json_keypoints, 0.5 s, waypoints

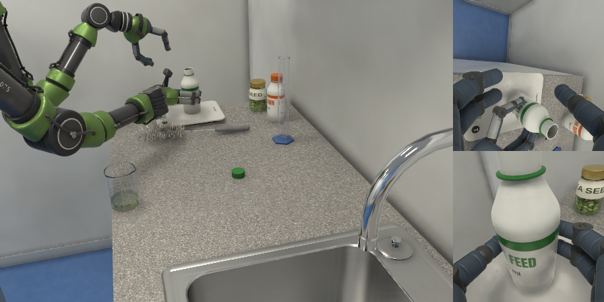R 585 376 83, 77 59 -26, 61 -79 0, 48, tips 0 -32 145, 12 33 146, -12 33 146. L 504 464 203, 50 28 -82, 85 1 52, 55, tips 0 37 145, 12 -35 146, -12 -35 146. Camera 405 -1022 604, 18 87 -47, 97 -23 -5
{"right": {"points": [492.9, 306.0, 114.6, 564.2, 403.6, 83.5, 605.7, 349.4, 83.4], "thumb": [0.0, -32.1, 144.5], "index": [11.5, 33.4, 146.2], "middle": [-11.5, 33.0, 146.3]}, "left": {"points": [444.0, 430.3, 301.1, 536.0, 464.7, 222.7, 472.4, 464.2, 183.5], "thumb": [0.0, 36.6, 145.0], "index": [11.5, -35.1, 146.5], "middle": [-11.5, -35.4, 146.0]}}

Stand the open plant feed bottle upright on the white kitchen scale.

{"right": {"points": [493.3, 306.2, 112.7, 562.4, 406.5, 81.3, 608.2, 346.6, 81.3], "thumb": [0.0, -36.1, 144.5], "index": [11.5, 37.6, 146.5], "middle": [-11.5, 37.2, 146.5]}, "left": {"points": [444.0, 430.3, 301.1, 536.1, 464.8, 222.8, 472.2, 464.2, 183.4], "thumb": [0.0, 36.8, 145.0], "index": [11.5, -35.5, 146.5], "middle": [-11.5, -35.8, 146.1]}}
